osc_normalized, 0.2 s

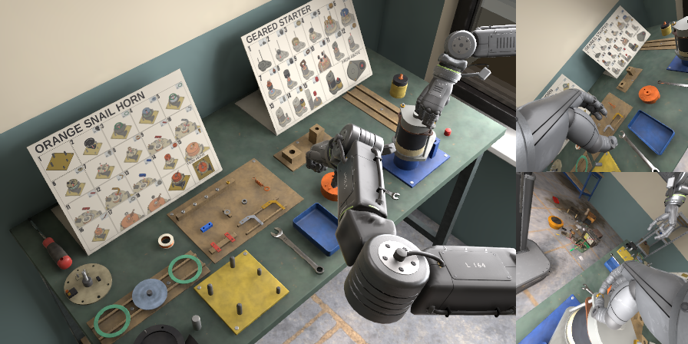R 529 -138 184, 0 -2 -100, -22 98 -2, 1, tips 14 29 90, 16 47 92, 5 37 62, -8 34 55, -18 33 50. L 532 238 272, 0 0 -100, -97 26 0, 37, tips 13 -14 105, 20 -64 105, 6 -64 106, -8 -34 55, -18 -32 50. Base. Camera 23 863 1164, 51 -43 -74, -66 -75 -1

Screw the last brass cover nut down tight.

[-0.004, -0.004, 0.005, 0.004, -0.010, -0.431, 1.00, 0.005, 0.021, -0.013, 0.002, -0.019, -0.010, 0.006, 0.000, -0.006, 0.000, 0.000, -0.008, 0.006, 0.000, -0.002, 0.000, 0.000, 0.000, 0.000, 0.000, 0.000, 0.09, 0.000, 0.000, 0.000, 0.000, 0.000, 0.000, 0.000, 0.000, 0.000, 0.000, 0.000, 0.000, 0.000, 0.000, 0.000, 0.000, 0.000, 0.000]
